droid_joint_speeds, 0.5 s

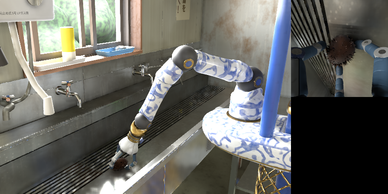R joints -57 65 -19 97 142 7 123, 510 352 34, 42 18 -89, -79 55 -26, 72, tips 0 -40 147, 37 22 147, -43 25 147. Torso joints 488. Camera -205 1181 716, 54 -78 -31, -82 -57 0

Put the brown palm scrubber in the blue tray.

[0.01, -0.10, 0.02, 0.06, -0.03, -0.03, -0.01, 0.63, 0.000, 0.020, -0.006, -0.029, -0.018, -0.008, 0.034, -0.020, -0.007, 0.000]
